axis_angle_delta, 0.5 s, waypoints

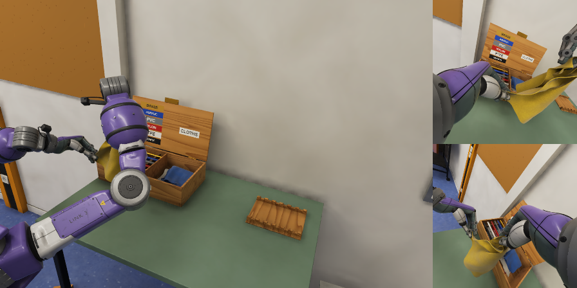R 569 -108 346, 10 9 -99, 75 65 14, 0, tips 15 39 125, 21 52 126, 4 50 126, -13 48 122. L 551 -24 224, 25 -78 -57, -95 -31 1, 0, tips 14 -42 126, 21 -52 126, 3 -49 126, -13 -48 122. Base. Camera -154 -777 787, 83 33 -46, 40 -91 6

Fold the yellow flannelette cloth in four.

right position: -0.2 -1.5 -0.2; rotation: -0.04 0.03 -1.00 10.1; thumb: 0.1 1.2 -0.5; index: -0.1 -0.8 -0.3; middle: 0.0 -0.4 -0.2; ring: 0.0 0.1 0.0
left position: 0.3 2.2 2.9; rotation: 0.96 0.11 -0.27 17.1; thumb: 0.3 -1.7 -0.5; index: -0.1 1.2 -0.5; middle: 0.1 0.6 -0.3; ring: 0.0 -0.1 0.0
base: 0.0 0.0 0.0
